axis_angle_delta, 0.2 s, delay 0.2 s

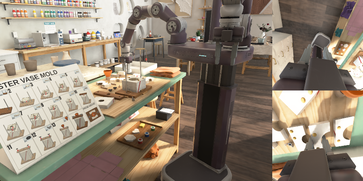R 150 -629 920, 0 0 -100, 33 -94 0, 30. L 340 288 1156, -1 -1 -100, 35 -94 0, 42. Base. Camera 1047 649 1307, -58 -74 -34, -78 62 -3

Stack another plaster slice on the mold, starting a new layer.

right position: 0.7 1.2 1.4; rotation: -0.84 -0.53 0.14 0.2; gripper: 2.0
left position: 0.0 0.0 0.0; rotation: -0.95 0.32 -0.04 0.1
base: 0.0 0.0 0.0
